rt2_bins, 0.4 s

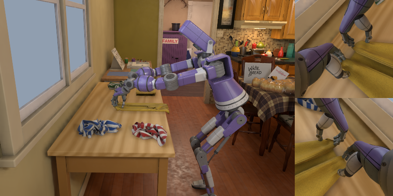R 736 -50 839, 5 0 -100, 86 50 4, 43, tips 15 18 124, 21 76 125, 4 76 125, -12 77 122. L 737 56 838, 5 0 -100, -86 50 -4, 44, tips 15 -18 124, 21 -76 125, 4 -77 125, -12 -77 122. Base. Camera 567 1794 1450, -2 -95 -30, -100 2 2

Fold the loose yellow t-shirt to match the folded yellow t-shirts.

0 129 127 123 128 128 128 139 128 128 128 128 128 128 128 128 128 128 128 128 128 128 123 128 128 128 138 128 128 128 128 128 128 128 128 128 128 128 128 128 128 128
